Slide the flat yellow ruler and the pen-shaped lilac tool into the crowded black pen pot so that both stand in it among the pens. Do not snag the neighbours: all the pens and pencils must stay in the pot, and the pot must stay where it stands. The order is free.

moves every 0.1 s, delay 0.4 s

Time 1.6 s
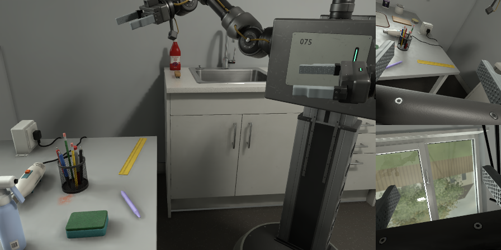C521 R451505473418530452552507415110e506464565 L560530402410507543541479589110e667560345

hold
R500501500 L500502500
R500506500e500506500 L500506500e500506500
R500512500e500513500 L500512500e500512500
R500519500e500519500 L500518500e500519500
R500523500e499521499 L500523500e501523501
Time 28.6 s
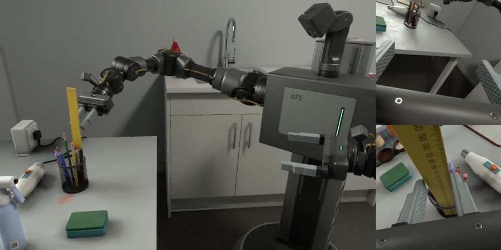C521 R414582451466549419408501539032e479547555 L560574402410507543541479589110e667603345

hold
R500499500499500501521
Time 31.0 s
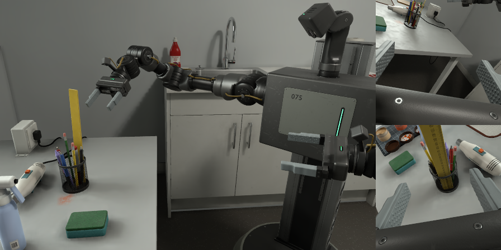C521 R424572474465548419408500539079e486568570 L560574402410507543541479589110e667603345

hold
hold
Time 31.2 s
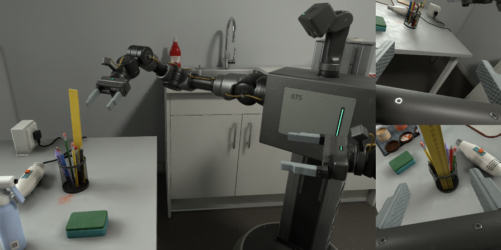C521 R424572474466548419408500539079e486567570 L560574402410507543541479589110e667603345

hold
hold
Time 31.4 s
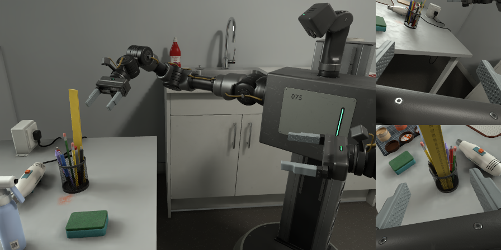C521 R424572474466548419408500539079e486567570 L560574402410507543541479589110e667603345

hold
hold
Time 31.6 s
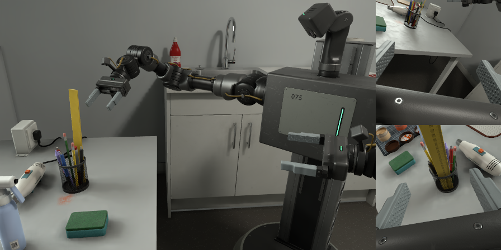C521 R424572474466548419408500539079e486567570 L560574402410507543541479589110e667603345

hold
hold
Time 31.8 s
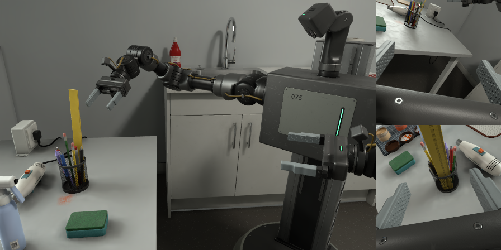C521 R424572474466548419408500539079e486567570 L560574402410507543541479589110e667603345

hold
hold
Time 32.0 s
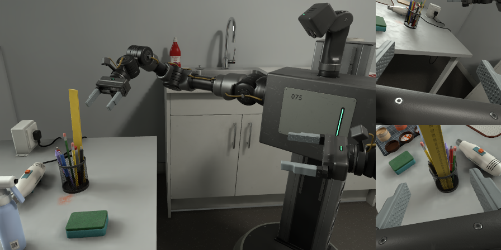C521 R424572474466548419408500539079e486567570 L560574402410507543541479589110e667603345

hold
hold
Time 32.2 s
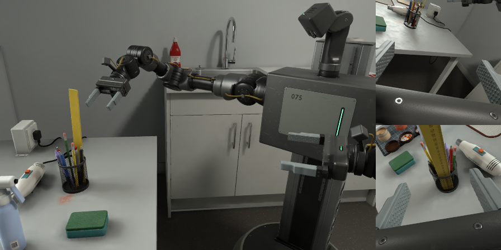C521 R424572474466548419408500539079e486567570 L560574402410507543541479589110e667603345

done
